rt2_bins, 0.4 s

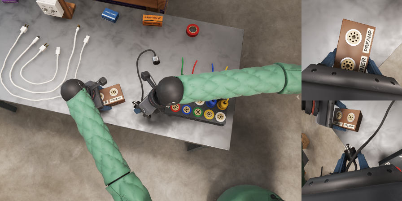R 910 281 137, 23 41 -88, 29 -90 -34, 32. L 1051 379 19, -8 -37 -92, -97 23 0, 77. Camera 716 365 967, 23 -15 -96, -54 -84 1

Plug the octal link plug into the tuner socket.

0 128 128 128 128 128 128 203 111 127 129 83 140 142 77
